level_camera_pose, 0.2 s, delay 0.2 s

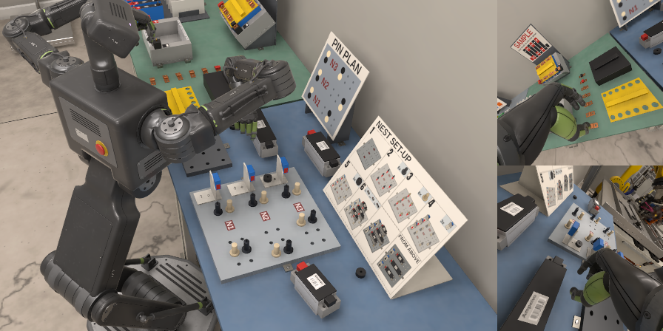R 4 1095 1314, 4 100 0, 21 0 -98, 18, tips 15 23 124, 16 69 125, 7 44 73, -10 40 65, -22 39 59. L -385 954 1670, 1 100 -1, -86 0 -50, 34, tips 15 -23 124, 24 -72 125, 6 -71 125, -10 -40 66, -21 -39 59. Base. Camera 1174, 0 69 73, 100 0 0
R501774579504600500521500402018t500500500i500500500m500500500r500500500l500500500 L404739667501600499414500450034t500500500i500500500m500500500r500500500l500500500 B500500500

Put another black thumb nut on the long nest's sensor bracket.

R492778600502600501557500418026t500496501i499507501m500500501l500500501
